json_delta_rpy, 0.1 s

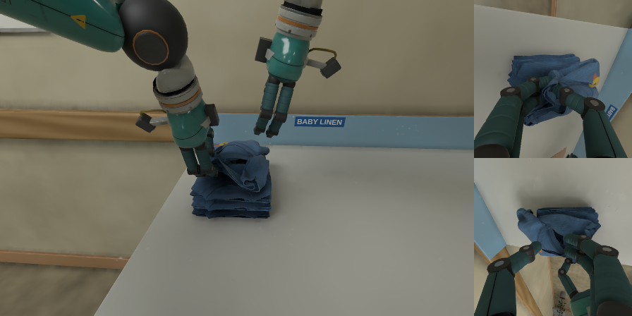R 597 -51 972, 29 20 -94, -96 6 -28, 35, tips 0 -27 146, 12 26 147, -12 25 147. L 575 53 895, 46 -16 -87, 88 -6 48, 0, tips 0 5 141, 12 -9 145, -12 -9 145. Base. Head 0 24. Camera 201 0 1073, 91 0 -41, 0 -100 0

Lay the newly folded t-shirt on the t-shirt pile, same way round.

{"right": {"position": {"x": 0.5, "y": -0.2, "z": 0.3}}}
